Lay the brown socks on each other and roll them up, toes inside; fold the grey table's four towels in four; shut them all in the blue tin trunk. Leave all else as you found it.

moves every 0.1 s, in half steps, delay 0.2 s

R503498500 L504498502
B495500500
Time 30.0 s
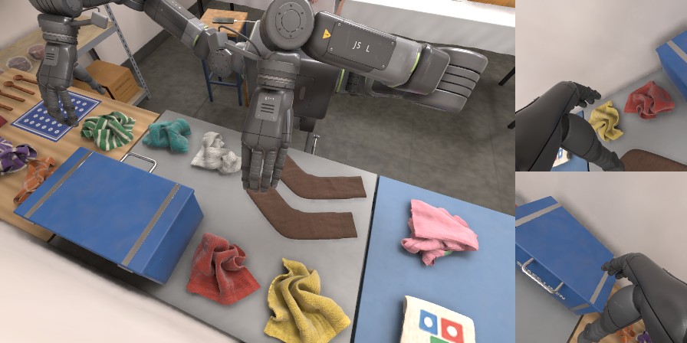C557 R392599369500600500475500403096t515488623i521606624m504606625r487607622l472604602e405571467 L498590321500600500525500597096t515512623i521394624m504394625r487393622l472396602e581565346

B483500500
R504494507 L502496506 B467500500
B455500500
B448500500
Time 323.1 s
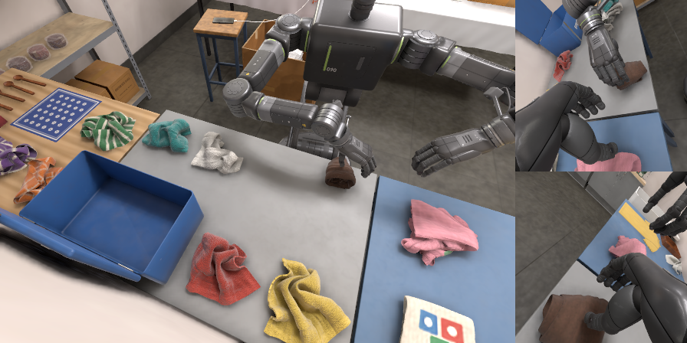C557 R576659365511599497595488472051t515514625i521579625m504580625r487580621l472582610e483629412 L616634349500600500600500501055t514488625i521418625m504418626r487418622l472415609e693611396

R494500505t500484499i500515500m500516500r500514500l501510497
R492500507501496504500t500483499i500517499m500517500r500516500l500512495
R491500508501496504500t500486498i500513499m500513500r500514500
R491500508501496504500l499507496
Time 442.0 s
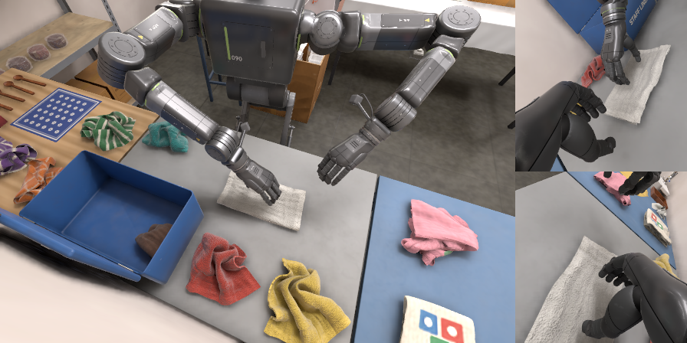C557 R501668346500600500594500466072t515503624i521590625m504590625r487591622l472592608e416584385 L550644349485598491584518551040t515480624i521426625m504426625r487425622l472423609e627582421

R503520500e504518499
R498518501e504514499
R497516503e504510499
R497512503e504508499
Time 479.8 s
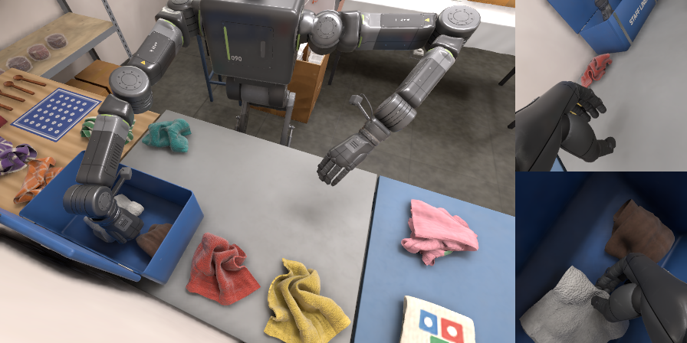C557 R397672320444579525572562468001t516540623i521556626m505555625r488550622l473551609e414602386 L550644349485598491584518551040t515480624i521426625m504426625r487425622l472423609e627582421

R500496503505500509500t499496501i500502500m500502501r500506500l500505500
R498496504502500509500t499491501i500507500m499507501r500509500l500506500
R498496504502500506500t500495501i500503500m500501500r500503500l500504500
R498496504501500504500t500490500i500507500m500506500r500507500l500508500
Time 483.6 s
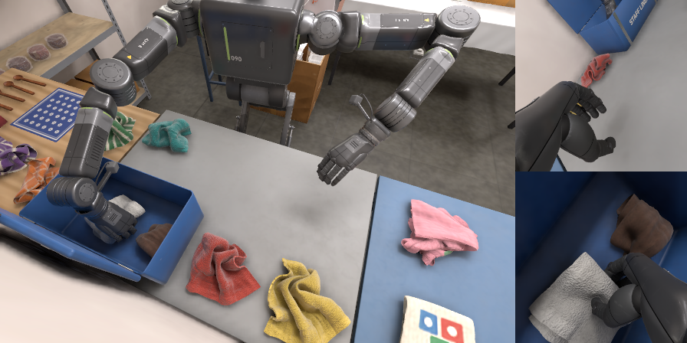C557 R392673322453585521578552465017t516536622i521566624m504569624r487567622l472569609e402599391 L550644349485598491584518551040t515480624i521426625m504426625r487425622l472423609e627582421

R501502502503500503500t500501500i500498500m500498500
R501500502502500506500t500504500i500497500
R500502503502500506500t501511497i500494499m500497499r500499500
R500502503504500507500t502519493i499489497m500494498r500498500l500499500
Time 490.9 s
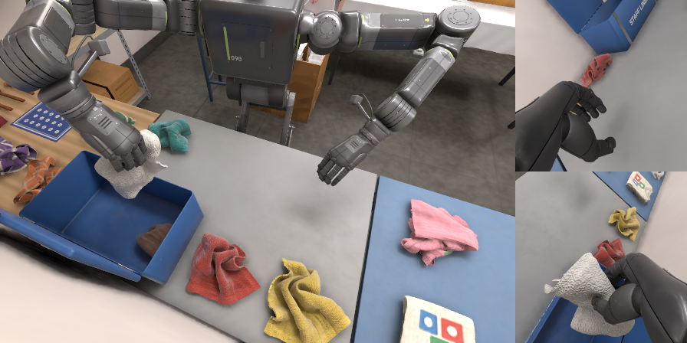C557 R429602334472595513587530462008t515539622i521562626m504562626r488556622l472557609e391559405 L550644349485598491584518551040t515480624i521426625m504426625r487425622l472423609e627582421

R562500526499498496500
R562500526499500496500e509490498
R562500526499500496500e511486498
R561500524e515488495
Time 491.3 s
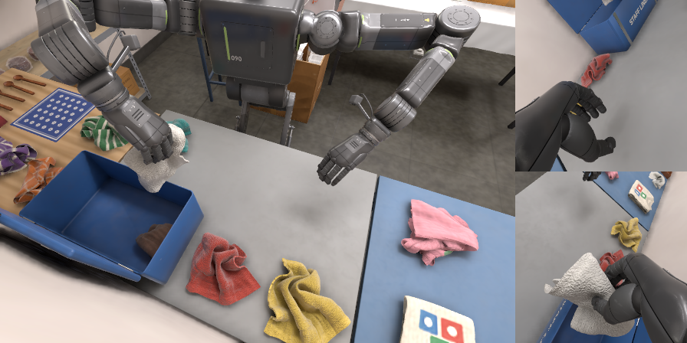C557 R442602339474596511588529463008t516539622i521562626m504562626r488556622l472557609e392558405 L550644349485598491584518551040t515480624i521426625m504426625r487425622l472423609e627582421

R561500524499498496500e515488495
R561500524
R558504524
R554510522499500498500
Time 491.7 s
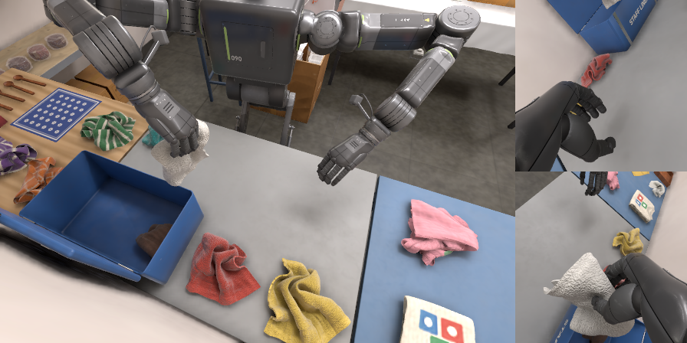C557 R455602344476596511589527463007t516539622i521562626m504562626r488556622l472557609e394555404 L550644349485598491584518551040t515480624i521426625m504426625r487425622l472423609e627582421

R547518521499498498500
R538528517
R531540515
R525548513500498500500e512504490
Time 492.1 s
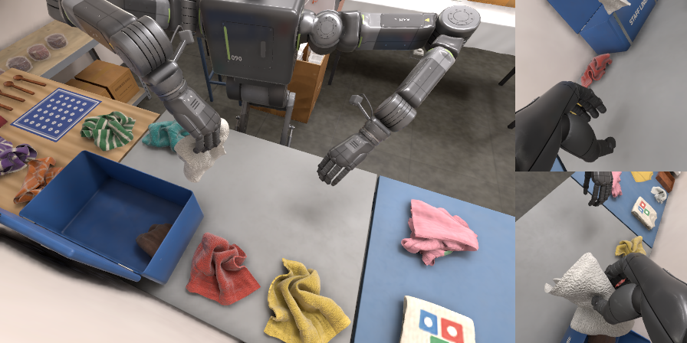C557 R466606348476597510590526464007t516540622i521562626m504562626r488556622l472557609e398555402 L550644349485598491584518551040t515480624i521426625m504426625r487425622l472423609e627582421

R520552511501498502500e515506487
R516554510501498504500e514512485
R518554511
R516554510500500503500
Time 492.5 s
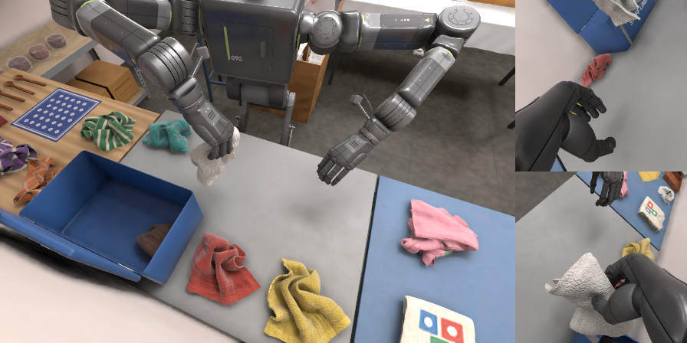C557 R471616350475596510590527465007t516539622i521562626m504562626r488556622l472557609e400555401 L550644349485598491584518551040t515480624i521426625m504426625r487425622l472423609e627582421

R518554511501498502500
R516556510501498502500
R516554510500498503500r500498500e520514483
R516552510500498503500e521510485
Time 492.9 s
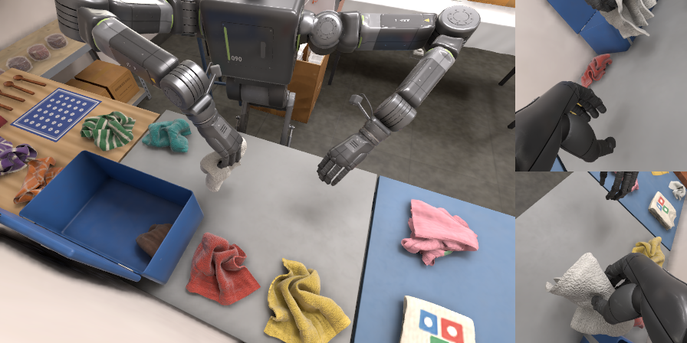C557 R475629352472595511589530466008t516539622i521562626m504562626r488556622l472557609e403561396 L550644349485598491584518551040t515480624i521426625m504426625r487425622l472423609e627582421

R515542508500498503500
R511534506501500502500
R508524506
R504516505500500500500
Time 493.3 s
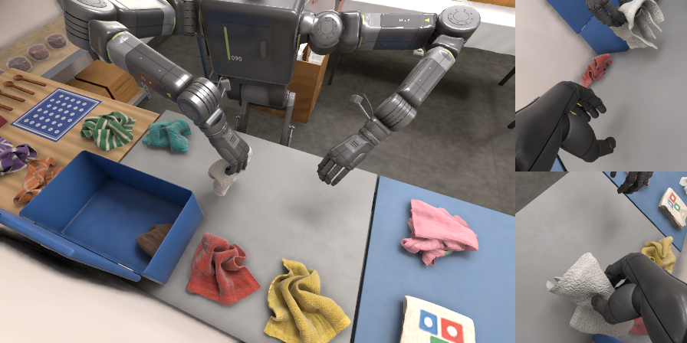C557 R478637354470595511589532467008t516539623i521562626m504562626r488556622l472557609e406562394 L550644349485598491584518551040t515480624i521426625m504426625r487425622l472423609e627582421

hold
hold
R498498501
hold
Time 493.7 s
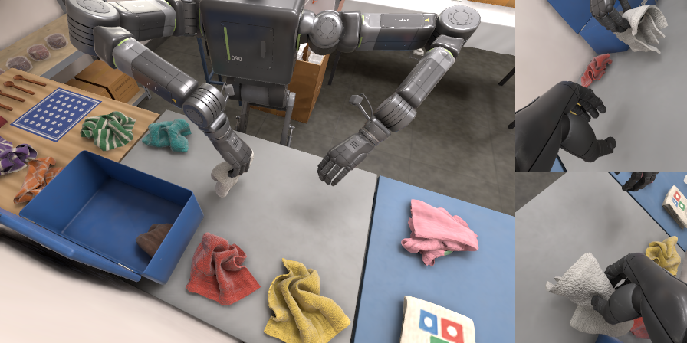C557 R479640354470595511589533467008t516539623i521562626m504562626r488556622l472557609e407564393 L550644349485598491584518551040t515480624i521426625m504426625r487425622l472423609e627582421

hold
R498502501501500504500
R501506502504500507500
R503512500505500512500
R504516499506500516500
R507520499506500519500l500499500
R509520498507500520500i499482494
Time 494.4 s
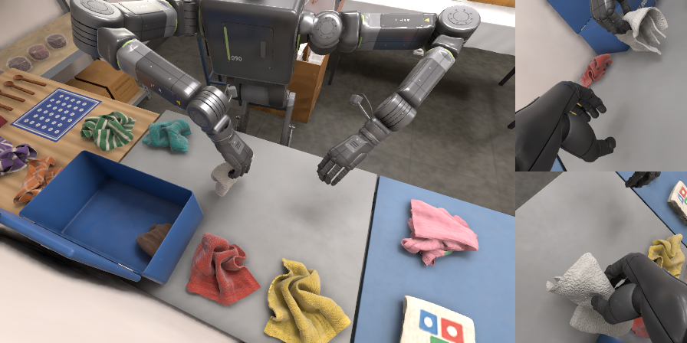C557 R479642354464592514587539468008t516539623i521562626m504561626r488555622l472557609e412564391 L550644349485598491584518551040t515480624i521426625m504426625r487425622l472423609e627582421

R510522497506500519500
R515520495506500516500t502524490
R519516494503500513500m500491497
R523514493505500512500t503525489r500498499
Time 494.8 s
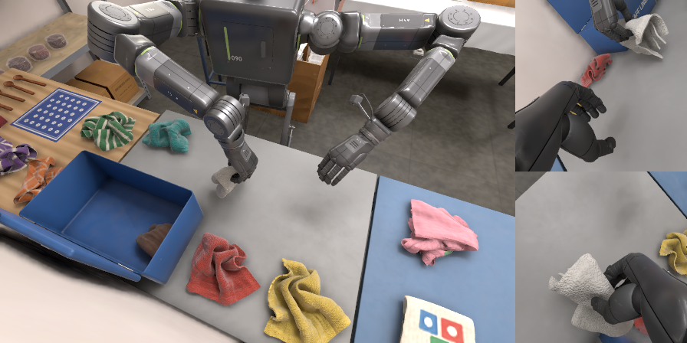C557 R481646353453587517581550470008t516538623i521561626m504561625r488555622l472556609e420566388 L550644349485598491584518551040t515480624i521426625m504426625r487425622l472423609e627582421

R525512492503500510500i500482494l500499500e547524484
R525514492503500510500t503526488i500482493m501491496e546530486
R525512492502500509500r500498500e542532488
R525514492502498509500e542532490
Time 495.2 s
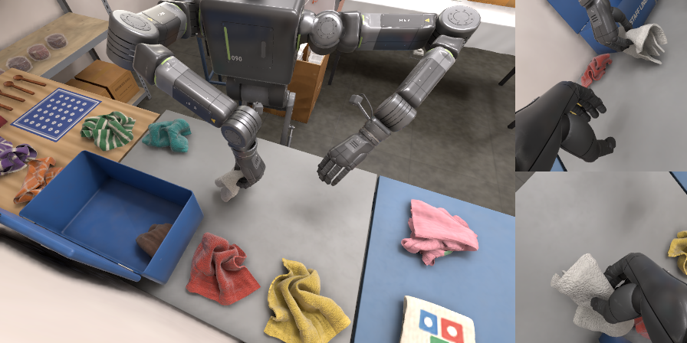C557 R486650352445581521576559472008t516537624i522560626m503560625r488554622l472555609e431571384 L550644349485598491584518551040t515480624i521426625m504426625r487425622l472423609e627582421

R523516493502498506500e538534491
R522514492501500504500t502527488e534530494
R523514493501500504500e533534495
R523516493
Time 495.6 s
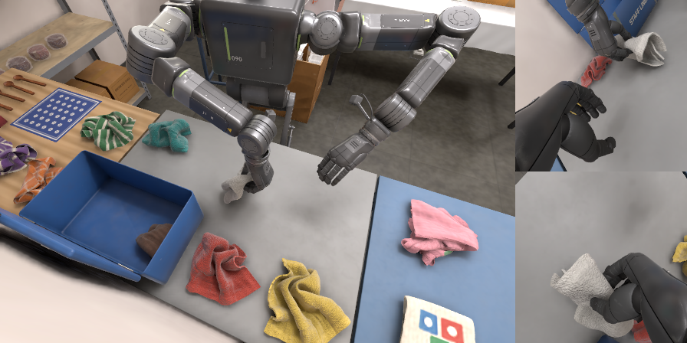C557 R491653350441578522573563474007t516537624i522559626m504559625r487554622l472555609e439577383 L550644349485598491584518551040t515480624i521426625m504426625r487425622l472423609e627582421

R522516495500500503500l500499500
R520516493500500503500e533530498
R519514494e530534498
R517512496501500502500e528532499
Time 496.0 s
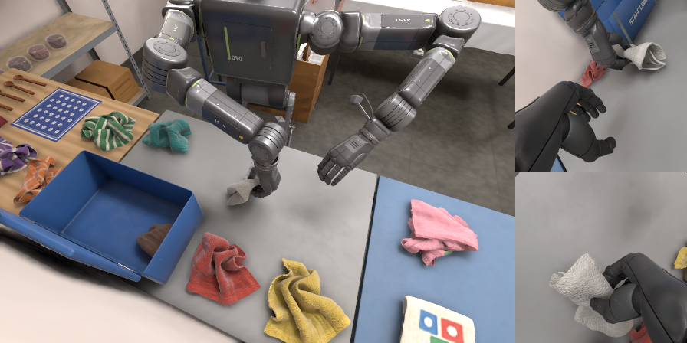C557 R495656348439576522571565474007t516537624i522559626m504559625r487553622l472554609e445583382 L550644349485598491584518551040t515480624i521426625m504426625r487425622l472423609e627582421

R512508495e524524500
R509506498e517520501
hold
hold
